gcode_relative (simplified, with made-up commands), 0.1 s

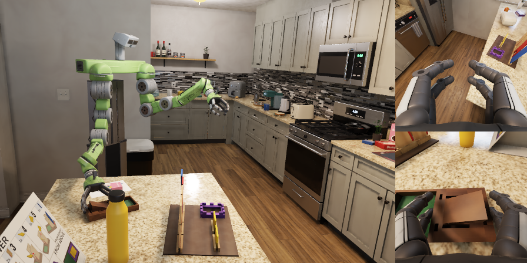R 537 -606 958, 75 -33 -57, -41 -91 0, 106, tips 18 -61 147, 18 61 146, -18 64 146, -18 -64 146. L 718 183 1311, 76 -31 -58, -38 -93 0, 27, tips 18 21 147, 18 -22 147, -18 -22 147, -18 22 147. Base. Camera 1552 -1402 1620, -52 82 -24, 84 55 4

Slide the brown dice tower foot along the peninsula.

T1 G91 G1 X5.2 Y19.3 Z0.1 A-0.2 B0.3 C2.8 S105.8
T1 M100 (ring) 0.0 1.1 -1.0
T2 G91 G1 X0.0 Y0.0 Z0.0 A0.0 B0.0 C0.0 S27.0
